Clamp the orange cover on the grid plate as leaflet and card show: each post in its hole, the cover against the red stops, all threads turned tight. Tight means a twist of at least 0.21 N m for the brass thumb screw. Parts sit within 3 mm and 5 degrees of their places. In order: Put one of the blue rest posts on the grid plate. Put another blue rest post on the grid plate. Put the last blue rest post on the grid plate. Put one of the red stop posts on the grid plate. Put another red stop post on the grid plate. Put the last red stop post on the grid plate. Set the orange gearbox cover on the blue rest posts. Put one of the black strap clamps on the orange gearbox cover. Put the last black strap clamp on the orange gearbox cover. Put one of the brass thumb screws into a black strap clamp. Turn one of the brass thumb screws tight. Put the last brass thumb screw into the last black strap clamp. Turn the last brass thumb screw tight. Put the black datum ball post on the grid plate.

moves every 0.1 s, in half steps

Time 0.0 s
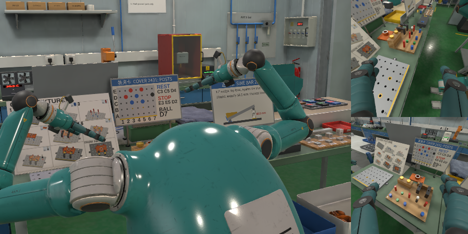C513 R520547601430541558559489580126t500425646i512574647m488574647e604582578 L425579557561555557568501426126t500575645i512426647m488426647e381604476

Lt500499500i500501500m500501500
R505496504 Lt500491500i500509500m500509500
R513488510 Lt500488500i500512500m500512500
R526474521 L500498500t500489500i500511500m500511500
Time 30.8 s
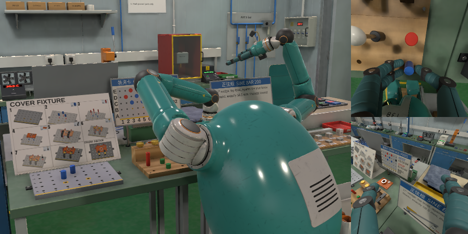C513 R565532682424541550550490586126t500425646i512574647m488574647e637577654 L530621623500600499591500542023t500520644i512480646m488480646e473542579

Lt500498501i500503501m500503501
Lm500503501
Lt500498501i500503501m500503501
Lt500496500i500505500m500504500
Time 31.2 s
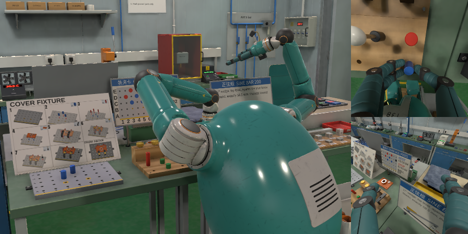C513 R565532682424541550550490586126t500425646i512574647m488574647e637577654 L530621623500600500591500542017t500517645i512483647m488484647e473542579

Lt500496499i500504499m500504499
Lt500492497i500507497m500507497
L500498500t500491496i500507497m500508497
L500484500
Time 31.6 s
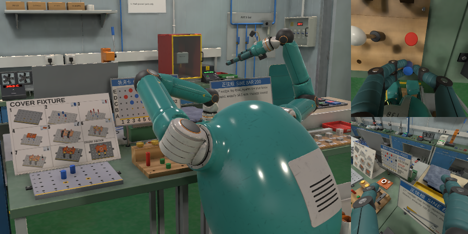C513 R565532682424541550550490586126t500425646i512574647m488574647e637577654 L530621623500600499591500542011t500514644i512487646m488486646e473542579

L498466499t500494498i500504499m500506498
L493444497
L483428495e489460474
L455432489
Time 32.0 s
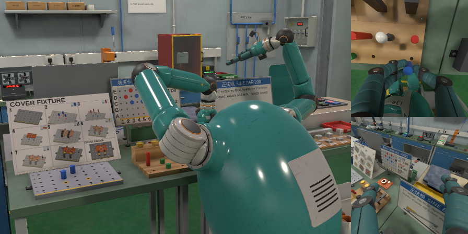C513 R565532682424541550550490586126t500425646i512574647m488574647e637577654 L527608622500600500591500542011t500514645i512487646m488486646e472536576

L428450481
L409474475
L401492472
L398500471500500500500
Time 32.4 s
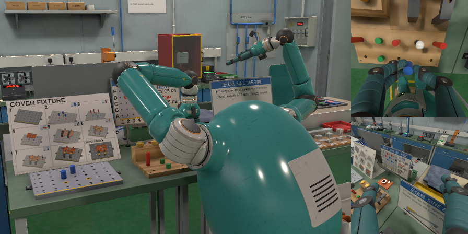C513 R565532682424541550550490586126t500425646i512574647m488574647e637577654 L507603616500600500591500542011t500514645i512487646m488486646e457533566

L398500471e432504439
L398500471e439504437
L399500471e443508437
L399500473e447512437
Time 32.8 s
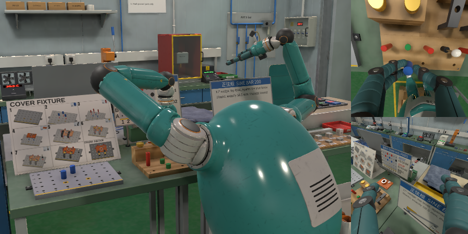C513 R565532682424541550550490586126t500425646i512574647m488574647e637577654 L485603610501600500591499542011t500514645i512487646m488486646e443535552

L399500473e454514437
L397500473e458514436
L398500471e464514439
L399498473e469514441
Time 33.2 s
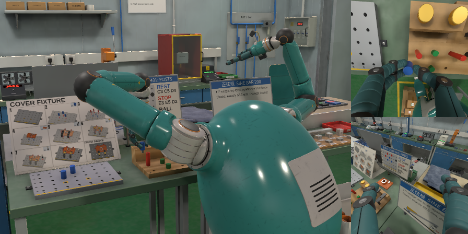C513 R565532682424541550550490586126t500425646i512574647m488574647e637577654 L462603604501600500591499542011t500514645i512487646m488486646e433538538

L399500473e474514445
L399500473
L399498473
L398500471
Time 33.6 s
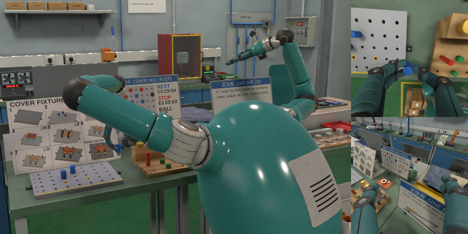C513 R565532682424541550550490586126t500425646i512574647m488574647e637577654 L440603598501600500591500542011t500514645i512487646m488486646e428542526

L398500471
L399502471
L402508475e492512476
L420530479e493514484
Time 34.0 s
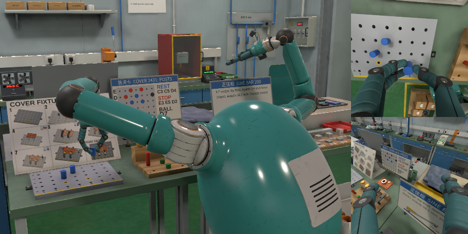C513 R565532682424541550550490586126t500425646i512574647m488574647e637577654 L418604592501600500591500542011t500514645i512487646m488486646e425545519

L444552484
L471552493
L490536498
L500520500
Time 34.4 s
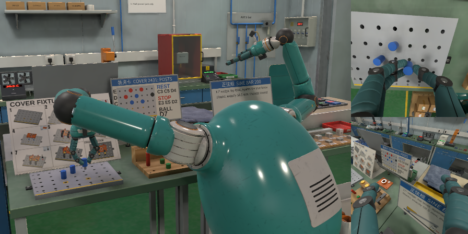C513 R565532682424542550550490586126t500425646i512574647m488574647e637577654 L412614591500600500591500542011t500514645i512487646m488486646e423549517

L501510498
L500502500
hold
hold
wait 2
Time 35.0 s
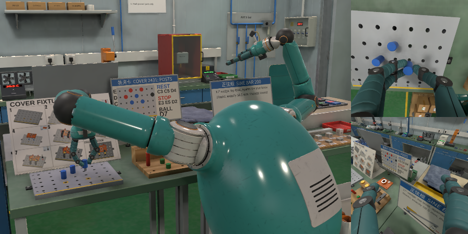C513 R565532682424541550550490586126t500425646i512574647m488574647e637577654 L412615591500600500591500542011t500514645i512487646m488486646e423550517

L502510501499500502500
L504518501499500504500
L504520501499500504500
L502516501
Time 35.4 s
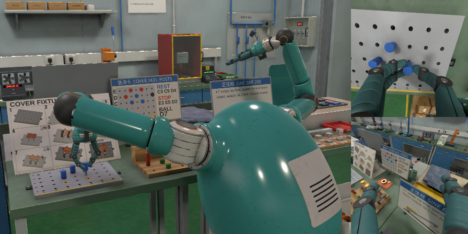C513 R565532682424541550550490586126t500425646i512574647m488574647e637577654 L413618591498600499591502542011t500514645i512487646m488486646e423551518

L502514501499500502500
L500512500
hold
L500502500
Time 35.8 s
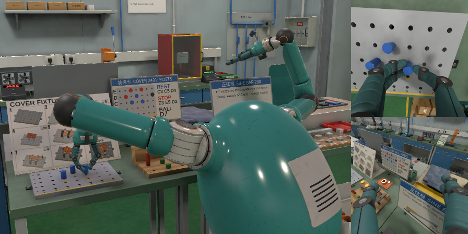C513 R565532682424541550550490586126t500425646i512574647m488574647e637577654 L413620591497600499591503542011t500514645i512487646m488486646e423552518

hold
hold
L500504500
L500508500
L500510500
